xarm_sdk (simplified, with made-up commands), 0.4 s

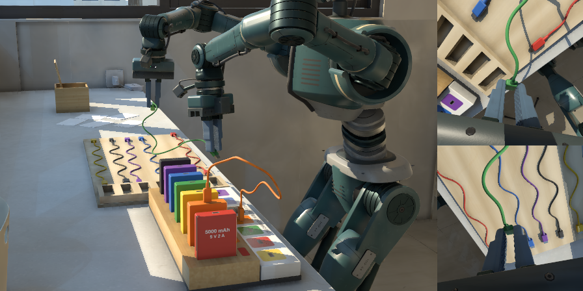R 491 -181 147, 2 -10 -99, 99 -16 4, 12. L 397 128 94, -3 15 -99, -83 -55 -6, 15. Base. Camera 726 1399 431, -25 -94 -25, -97 26 1
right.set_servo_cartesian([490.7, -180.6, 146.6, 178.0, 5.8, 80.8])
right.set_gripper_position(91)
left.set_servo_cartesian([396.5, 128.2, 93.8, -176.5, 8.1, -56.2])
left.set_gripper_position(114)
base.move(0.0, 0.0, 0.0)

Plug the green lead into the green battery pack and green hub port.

right.set_servo_cartesian([523.2, -107.6, 203.2, 179.5, -17.2, 75.4])
right.set_gripper_position(0)
left.set_servo_cartesian([385.7, 141.7, 108.7, -180.0, -4.4, -45.6])
left.set_gripper_position(0)
